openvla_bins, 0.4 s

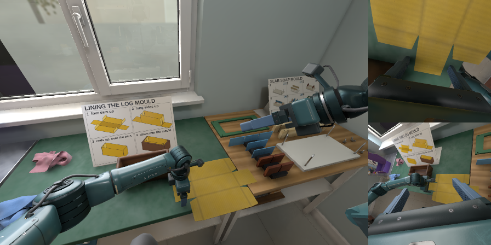R 191 6 373, -61 26 75, 76 -7 64, 110. L -15 283 595, -1 81 59, 24 58 -78, 96. Base. Camera 1412, 0 -81 -59

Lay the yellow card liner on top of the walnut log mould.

128 128 128 128 128 128 255 128 129 128 128 128 128 130 128 128 128
